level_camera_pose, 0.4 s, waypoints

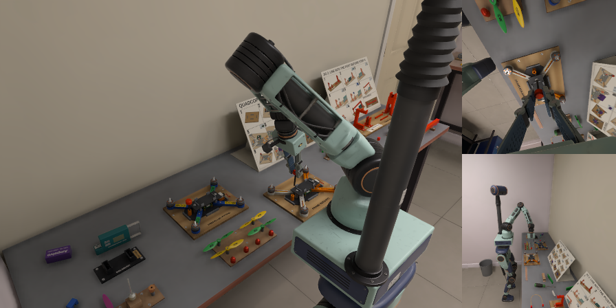R 219 688 996, 25 94 22, -63 -1 78, 20. Base. Camera 833, -1 53 85, 100 1 0
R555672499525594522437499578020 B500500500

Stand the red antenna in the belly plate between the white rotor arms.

R553680497526594521438500578013
